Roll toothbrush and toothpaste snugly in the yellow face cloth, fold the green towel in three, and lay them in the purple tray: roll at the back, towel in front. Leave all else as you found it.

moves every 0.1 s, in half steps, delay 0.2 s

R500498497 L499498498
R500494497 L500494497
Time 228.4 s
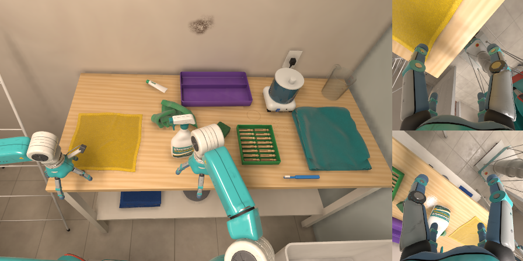C557 R515691329500600499400500506126t500427623i572500623m500572623r428500623e538652262 L399717334500600500600500495126t500573623i573500623m500427623r427500623e329676320

R499486498e505500504 L500486497e500494500
R499474498e510494507 L500474497e501486502
R500466497e509484506 L499464498e502476499
R499458496e506476505 L500458497e502470499
R500448497e505472506 L500450497e503464498
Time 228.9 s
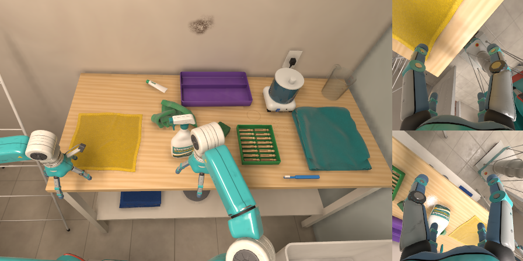C557 R515688329500600499400500506126t500427623i572500623m500572623r428500623e539651263 L399714334500600500600500495126t500573623i573500623m500427623r427500623e329674320

R502446499e504468505 L502448499e502460496
R499452498e502466503 L500450500e502460496
R499456498e502466503 L499454498e500462497
R499456498e502466503 L499456498e500462497
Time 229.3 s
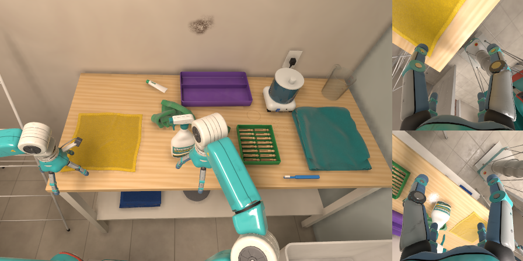C557 R515678329500600499400500506126t500427623i572500623m500572623r428500623e540645264 L399704334500600500600500494126t500573623i573500623m500427623r427500623e330666319

R500456497e502466503 L499456498e500462497
R500458497e503466500 L500458497e500464497
R499456498e502466503 L500458497e502462499
R499454498e502466503 L500456497e502460499
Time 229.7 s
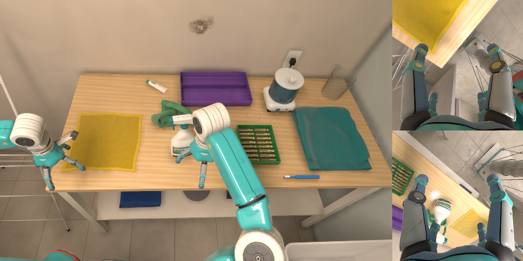C557 R515669328500600499400500506126t500427623i572500623m500572623r428500623e540638265 L399695334500600500600500495126t500573623i573500623m500427623r427500623e330658319

R500456500e502464503 L500456500e500462497
R500458500e502466503 L500458500e502462499
R499458498e502466503 L500456497e502462499
R499456498e502466503 L500456497e502462499
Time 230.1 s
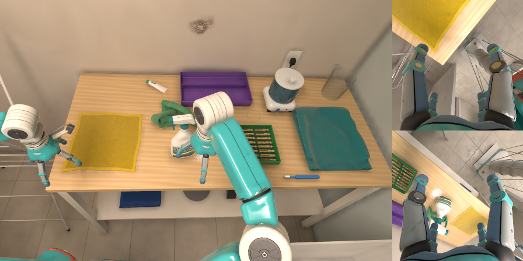C557 R515660329500600499400500506126t500427623i572500623m500572623r428500623e540630266 L399686334500600500600500495126t500573623i573500623m500427623r427500623e330649318

R500456497e502466503 L500456497e500462500
R500456497e502466503 L499456498e500460500
R500458497e502466503 L499458498e500462500
R499458498e502468503 L499458498e500462500
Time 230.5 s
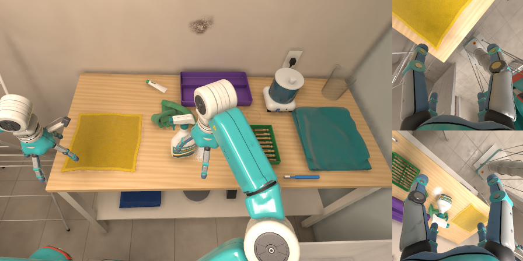C557 R515651329500600499400500506126t500427623i572500623m500572623r428500623e541622267 L399677334500600500600500495126t500573623i573500623m500427623r427500623e331641318

R499458498e504470505 L499458498e500464500
R499458498e504470505 L499458498e500464500
R502462499e505472506 L502462499e501466502
R502472499e508476504 L502470499e500470503
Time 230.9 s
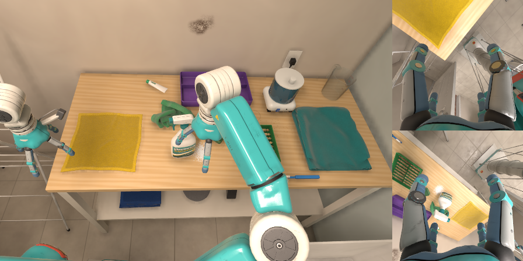C557 R514642329500600499400500506126t500427623i572500623m500572623r428500623e541615267 L399668334500600500600500495126t500573623i573500623m500427623r427500623e331633318

R500482497e506488505 L500482497
R499490498e504502505
L499496498
hold
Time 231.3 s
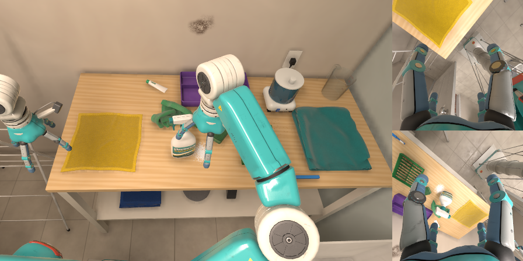C557 R515636329500600499400500506126t500427623i572500623m500572623r428500623e543610269 L399662334500600500600500494126t500573623i573500623m500427623r427500623e331626318

hold
hold
hold
Le496474491
Le494450482
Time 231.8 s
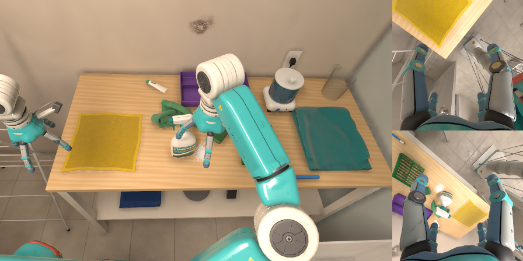C557 R515636329500600499400500506126t500427623i572500623m500572623r428500623e543611269 L399662334500600500600500495126t500573623i573500623m500427623r427500623e331626318

Le496442478
Le497444477
Le501444474
L499498498e505444474
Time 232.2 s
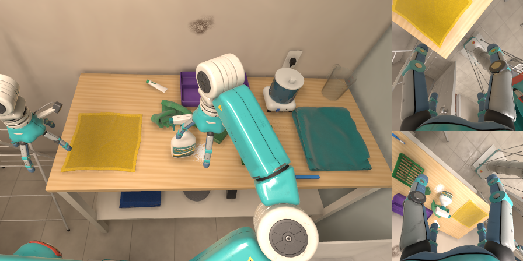C557 R515636329500600499400500506126t500427623i572500623m500572623r428500623e542611269 L399662334500600500600500494126t500573623i573500623m500427623r427500623e330618315

Le509448473
Le512450470
Le512462476
hold
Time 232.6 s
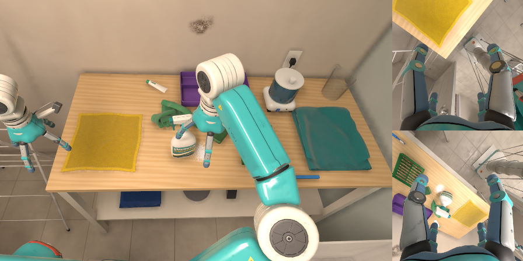C557 R515636329500600499400500506126t500427623i572500623m500572623r428500623e543611269 L399662334500600500600500494126t500573623i573500623m500427623r427500623e331606310

hold
hold
B502500497
B506500489
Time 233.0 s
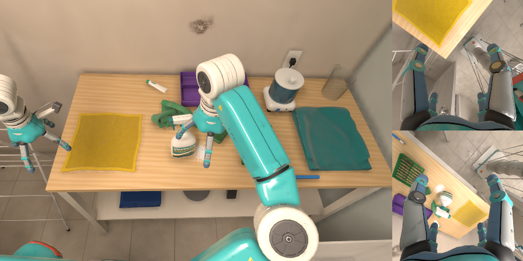C557 R515636329500600499400500506126t500427623i572500623m500572623r428500623e542611269 L399662334500600500600500494126t500573623i573500623m500427623r427500623e332601307

B512500477
R502498499 B519499465
L504498502 B525498456
R504500502 B530497449
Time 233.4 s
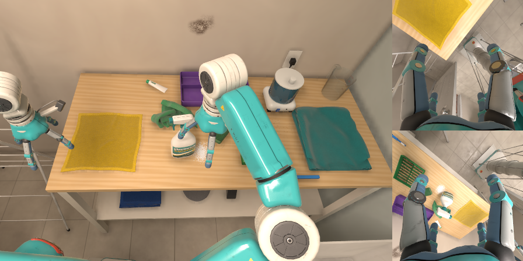C557 R516636329500600499400500508126t500427623i572500623m500572623r428500623e543611268 L401662336500600500600500493126t500573623i573500623m500427623r427500623e334601312

B535495443
R502498499 B539493441
B542492442
B544490445
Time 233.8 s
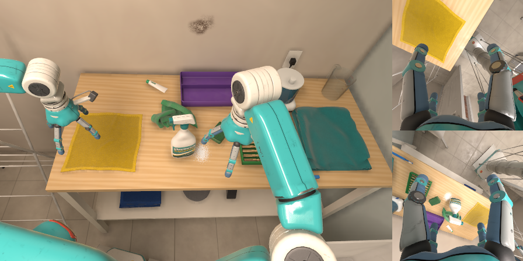C557 R533636321500600499403500526126t500427623i572500623m500572623r428500623e548611257 L421662350500600500597500474126t500573623i573500623m500427623r427500623e350601337

B545488443
B546486443
B546484444
B546482447
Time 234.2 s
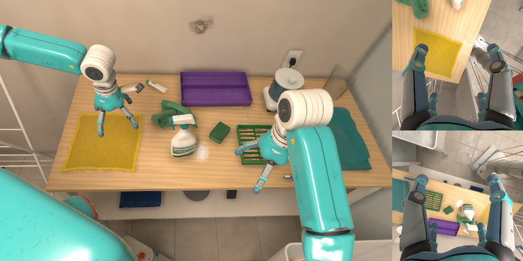C557 R552636310500600499412500548126t500427623i572500623m500572623r428500623e552611244 L450662364500600500588500453126t500573623i573500623m500427623r427500623e378601367

L502498499 B544481452
B541480458
B536478465
B531477474
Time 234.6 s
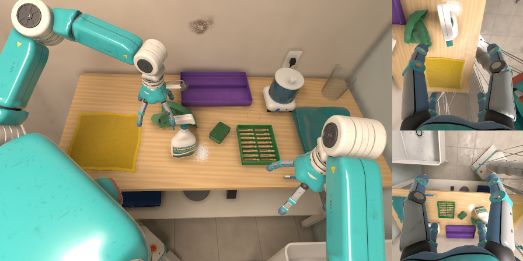C557 R566636298500600499423500564126t500427623i572500623m500572623r428500623e553611232 L476662371500600500577500436126t500573623i573500623m500427623r427500623e410601391

B526475483
B519474493
R496496498 B512473503
R493496498 L492496496
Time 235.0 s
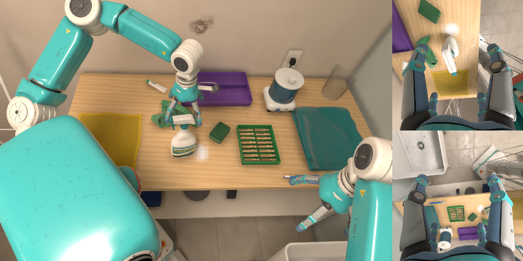C557 R576636287500600500435500576126t500427623i572500623m500572623r428500623e552611225 L500662374500600500566500425126t500573623i573500623m500427623r427500623e435601403

hold
hold
hold
L502496496
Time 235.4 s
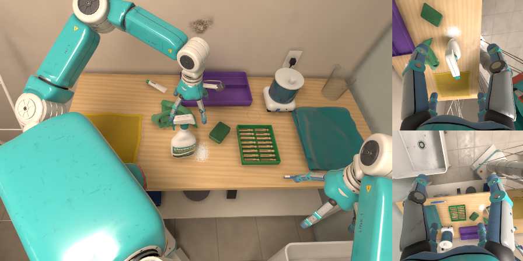C557 R579636290500600499435500576126t500427623i572500623m500572623r428500623e555611228 L503662376500600500565500424126t500573623i573500623m500427623r427500623e436601405

hold
hold
hold
hold
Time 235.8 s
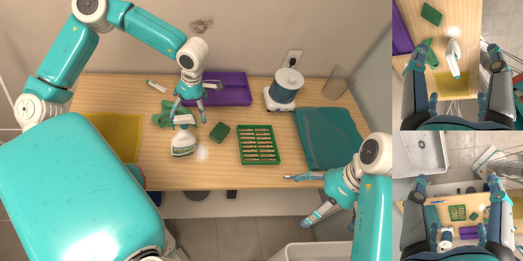C557 R579636289500600500435500576126t500427623i572500623m500572623r428500623e556611228 L503662376500600500565500424126t500573623i573500623m500427623r427500623e436601405

L494500509t500496500i496500500m500504500r504500500 B500500500
L488502527502502499500t500488500i488500500m500512500r512500500
L479506551502506499500t500488500i488500500m500512500r512500500
L471508568502506499500t500490500i489500500m500511500r511500500
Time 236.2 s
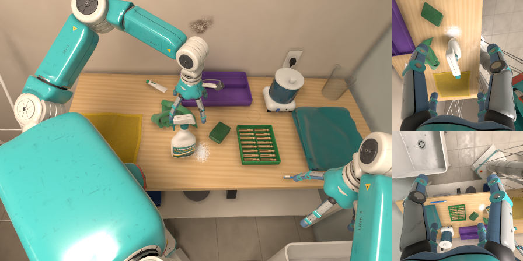C557 R579636290500600500435500576126t500427623i572500623m500572623r428500623e556611228 L503662377500600500566500425126t500572623i572500623m500428623r428500623e436601406

L470508563503506500500t500494500i489500500m500511500r511500500
L474506558503506500500t500495500i489500500m500511500r511500500
L479506551502506499500t500495500i489500500m500511500r511500500
L479506551502506499500t500494500i489500500m500511500r511500500
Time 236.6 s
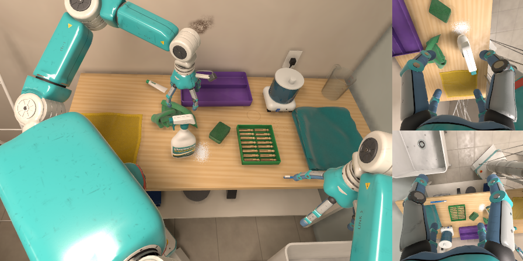C557 R579636290500600499435500576126t500427623i572500623m500572623r428500623e556611228 L497664390501600502562501422101t500558624i557500624m500443624r443500624e429604412

L477506553t500493500i489500500m500511500r511500500e471506515
L477506553502504499500t500492500i496500500m500504500r505500500
L479506551502506499500t500491500i495500500m500505500r505500500
L477508555503506500500t500491500
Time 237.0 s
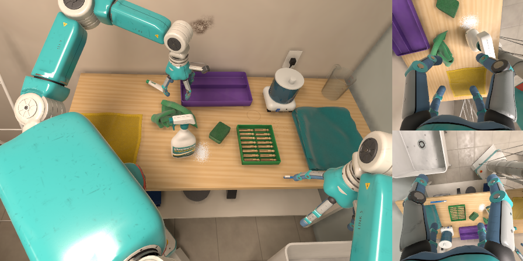C557 R579636290500600499435500576126t500427623i572500623m500572623r428500623e556611228 L493666402501600503559501419081t500551624i543500624m500457624r457500624e422606416

L471516570503508500500t500498500i492500499m500508499r508500499
L463530586502510499500t500486497i476500493m500524493r524500493
L461544590503510498500t500498500i501500500m500499500r499500500
L462554582504510499500i507500501m500493501
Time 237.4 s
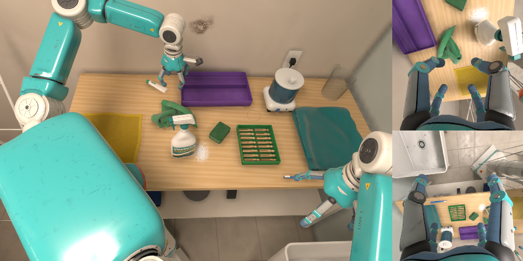C557 R579636290500600499435500576126t500427623i572500623m500572623r428500623e556611228 L488669415502600504555502417066t500541624i538500623m500462623r462500623e415610420

L470552563503508500500e477526515
L478544544500506500500e484518509
L482538536500504500500
L481538535502504499500
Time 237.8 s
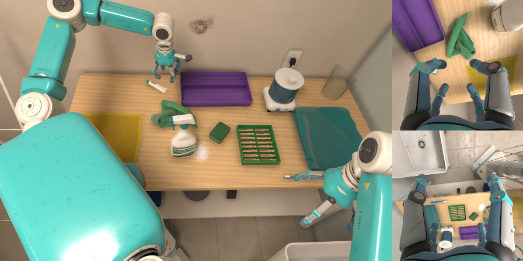C557 R579636290500600499435500576126t500427623i572500623m500572623r428500623e556611228 L480680432503600505549503413061t500538623i536500623m500464623r463500623e407617425

L482538536502506499500
L482538536503506500500
L482538536503506500500
L482536536
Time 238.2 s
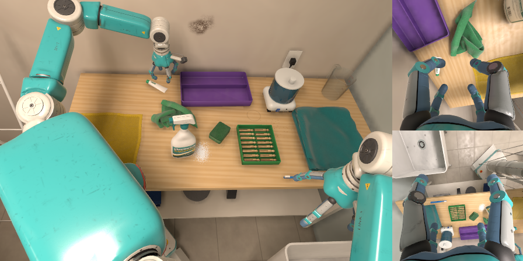C557 R579636290500600499435500576126t500427623i572500623m500572623r428500623e556611228 L477688440503600506546503411064t500539624i538500623m500462623r461500623e405621427

L482538536500504500500
L482538536500506500500
L482538536502506499500
L482536536502506499500
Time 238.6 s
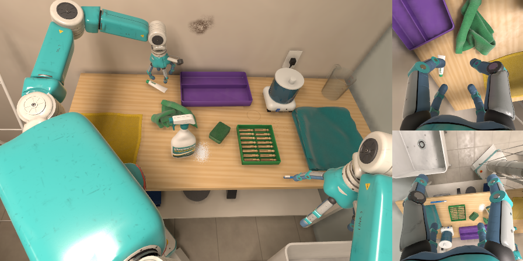C557 R579636290500600499435500576126t500427623i572500623m500572623r428500623e556611228 L473698449503600506542504410064t500539624i538500623m500462623r461500623e403626429

L482538536502506499500
L482538536500506500500
L482538536500504500500
L481540537503504500500
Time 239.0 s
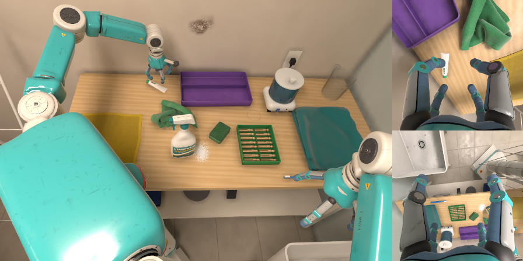C557 R579636290500600499435500576126t500427623i572500623m500572623r428500623e555611228 L470707457504600507538505408064t500539624i538500623m500462623r461500623e403631430

L477546543503506500500
L477550545502508499500
L482540539502506499500
L487526525500504500500e508516501
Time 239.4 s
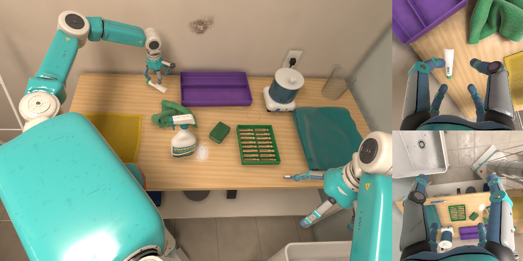C557 R579636290500600499435500576126t500427623i572500623m500572623r428500623e555611228 L465717466504600508534506406064t500539624i538500623m500462623r461500623e403637431

L493510510
L498500501
hold
hold
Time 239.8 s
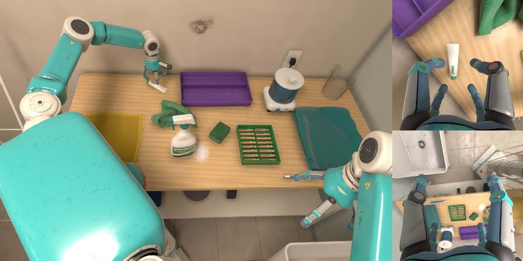C557 R579636290500600499435500576126t500427623i572500623m500572623r428500623e556611228 L463723472504600507531505405064t500539624i538500623m500462623r461500623e405641432

hold
hold
L499494498
L498494497
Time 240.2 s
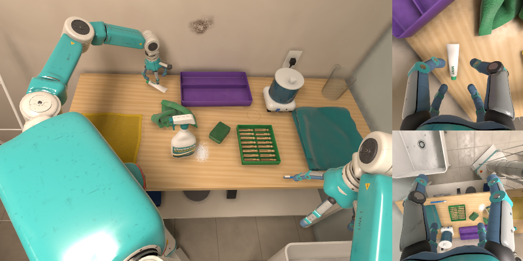C557 R579636290500600499435500576126t500427623i572500623m500572623r428500623e556611228 L463723472504600507531506405064t500539624i538500623m500462623r461500623e405641432

hold
L497496500
hold
hold
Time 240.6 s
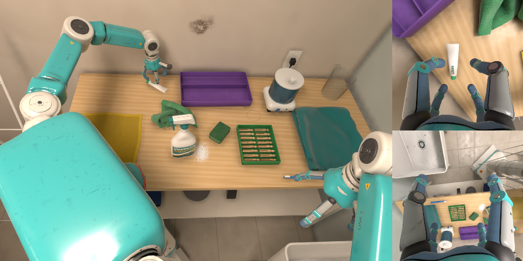C557 R579636290500600499435500576126t500427623i572500623m500572623r428500623e556611228 L463723472504600507531506405064t500539624i538500623m500462623r461500623e404641432

L497510502502500499500
L494524509
L491546517
L490562523502498499500
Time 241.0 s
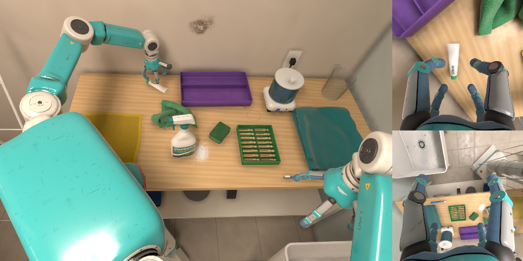C557 R579636290500600499435500576126t500427623i572500623m500572623r428500623e556611228 L463723472504600508531506405064t500539624i538500623m500462623r461500623e404642432

L490566523
L493558518503500500500
L496548511
L499538506
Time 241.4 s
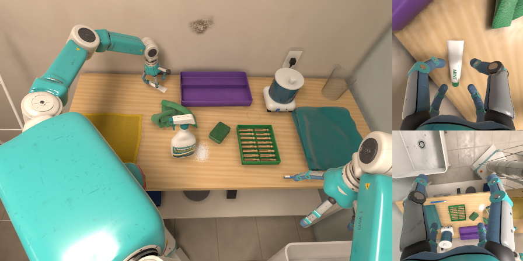C557 R579636290500600499435500576126t500427623i572500623m500572623r428500623e556611228 L461734476505600508532506406064t500539624i538500623m500462623r461500623e407650432

L500526503
L500516500
hold
hold
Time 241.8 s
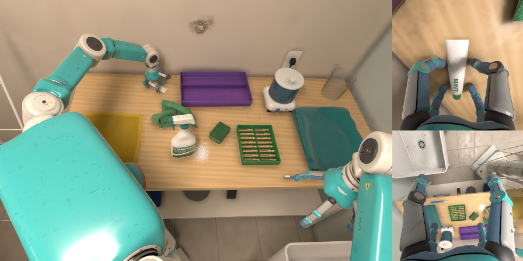C557 R579636290500600499435500576126t500427623i572500623m500572623r428500623e556611228 L461745479504599509532507406064t500539624i538500623m500462623r461500623e411657431

hold
Lt500494500i495500500m500505500r505500500
hold
Li495500500m500505500
